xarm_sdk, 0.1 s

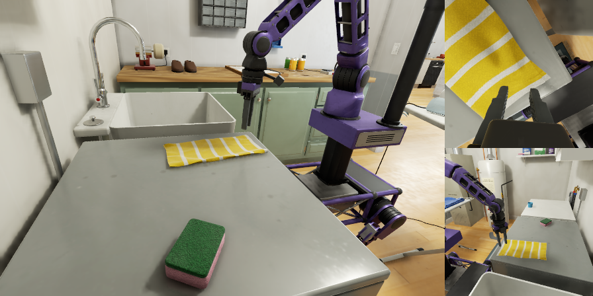R 484 96 63, 3 0 -100, -63 -77 -2, 30. Camera 769 762 319, -27 -86 -44, -96 27 5
arm.set_servo_cartesian([484.4, 95.7, 63.2, -178.9, -1.5, -39.2])
arm.set_gripper_position(320)

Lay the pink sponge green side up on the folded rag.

arm.set_servo_cartesian([501.9, 126.7, 68.1, -176.0, -5.2, -31.3])
arm.set_gripper_position(336)
